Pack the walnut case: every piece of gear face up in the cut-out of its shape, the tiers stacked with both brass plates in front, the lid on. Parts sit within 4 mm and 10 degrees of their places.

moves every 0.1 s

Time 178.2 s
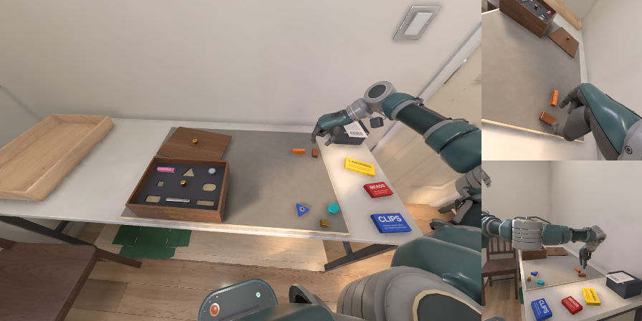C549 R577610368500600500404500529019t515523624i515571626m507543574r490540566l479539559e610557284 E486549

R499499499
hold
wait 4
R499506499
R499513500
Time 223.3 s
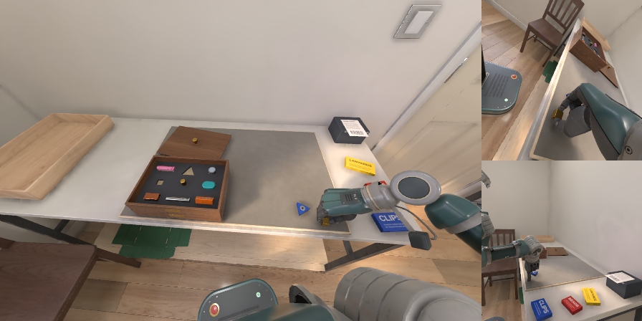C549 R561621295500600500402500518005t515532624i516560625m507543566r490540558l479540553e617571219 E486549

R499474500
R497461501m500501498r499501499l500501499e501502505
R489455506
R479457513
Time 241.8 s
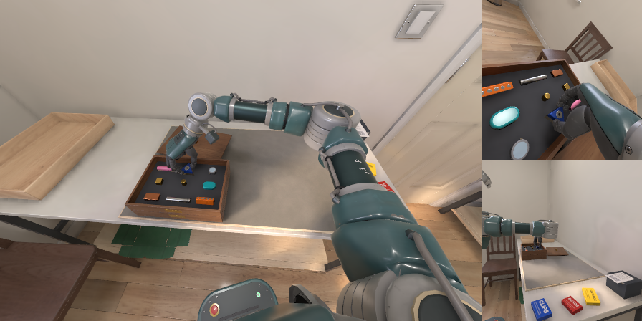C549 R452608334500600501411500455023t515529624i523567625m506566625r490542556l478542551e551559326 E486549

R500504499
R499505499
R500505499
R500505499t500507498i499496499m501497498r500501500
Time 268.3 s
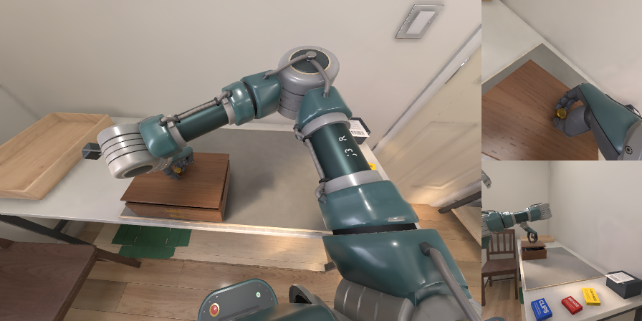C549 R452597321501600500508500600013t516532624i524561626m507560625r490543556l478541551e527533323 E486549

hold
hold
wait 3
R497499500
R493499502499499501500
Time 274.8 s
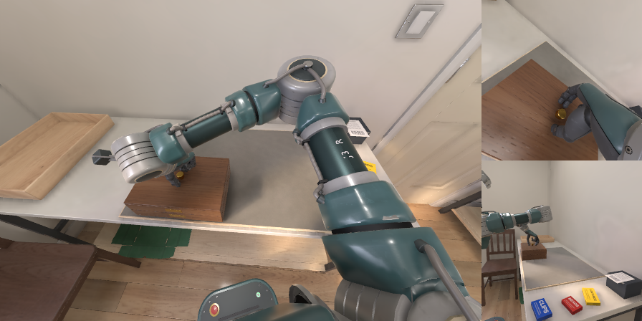C549 R451603322498600498505502600045t515519625i523581625m506577625r490540562l478540556e528537325 E486549

Ri500496501m500502500r500500502l500500502
Ri500495501
Rm500499500r500500502
Ri500497500m500498501r500500502l501500501
Rm500497501r500500502
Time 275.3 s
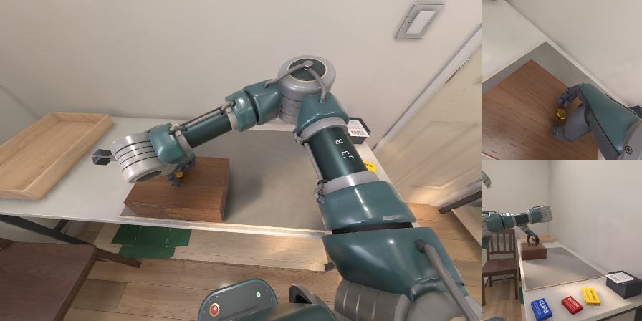C549 R451603322498600499506502600044t515518625i524577626m507578625r490540565l478540559e528537324 E486549

Ri500497500
R500497498i500499500m500497500
R499493498t500498500i500503500m500500499
R499487499t500492500i500509500m500507500
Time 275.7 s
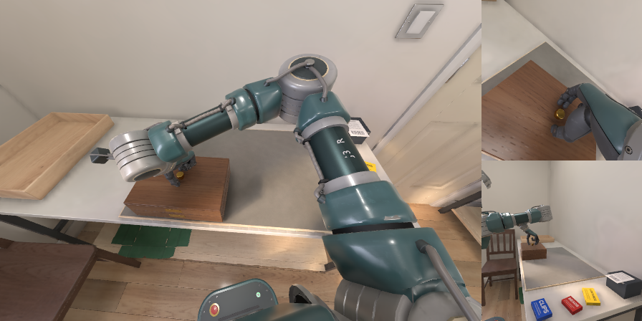C549 R451601321498600498505502600044t515517625i524576626m507576625r490540566l479540559e528537324 E486549

R500481499t500487500i500514500m500513500
R503473496t500486500i500514500m500514500
R506466492e507479495
R513464485500500499500e512475494
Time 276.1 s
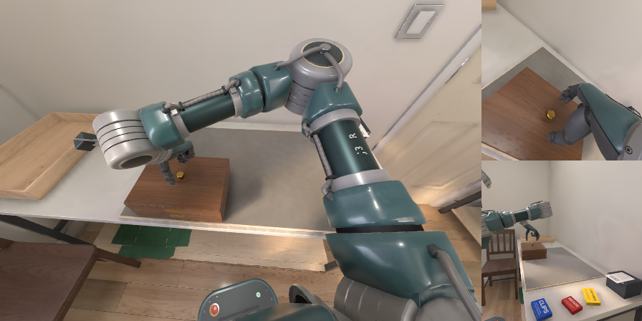C549 R453589320498600499506502600073t515503625i524591626m507591625r490540566l479540559e530531323 E486549

R521466478e516466489
R523471476500500499500e517468488
R520475479e515470487
R513482485500500499500e511477489
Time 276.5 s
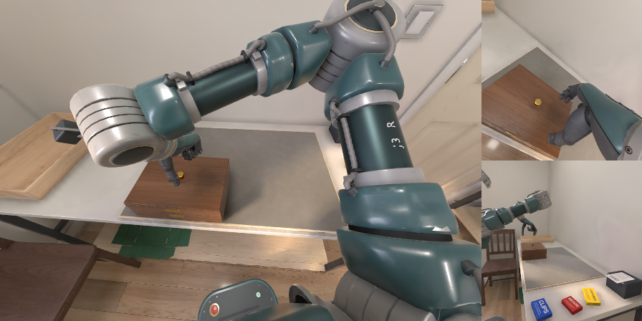C549 R462579312499600499506501600075t514502625i524592626m507591625r490540566l479540559e536518318 E486549

R508489491e507482490
R503495495500500499500
hold
hold
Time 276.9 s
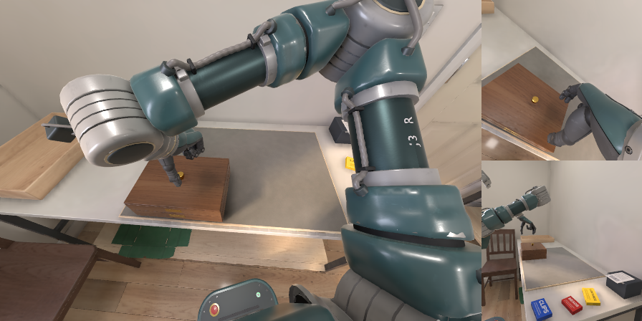C549 R464576310500600499506501600075t514502625i524592626m507592625r490540566l479540559e538513316 E486549

hold
hold
R500500498
hold
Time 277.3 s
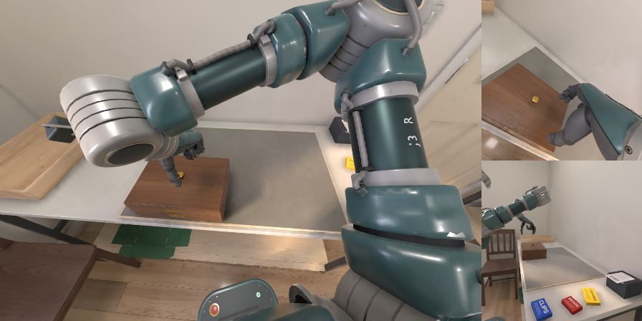C549 R464576310500600499506501600075t514502625i524592626m507592625r490540566l479540559e538513316 E486549

hold
hold
hold
hold
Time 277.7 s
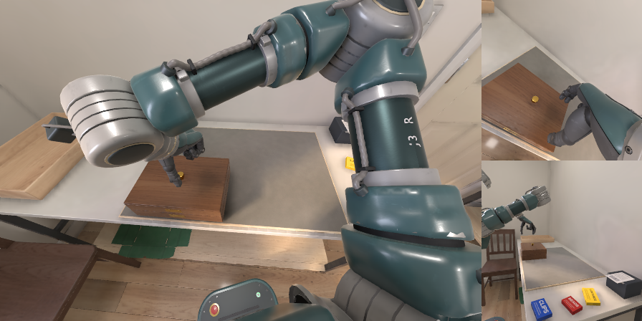C549 R464576310500600499506501600075t514502625i524592626m507592625r490540566l479540559e538513316 E486549

done
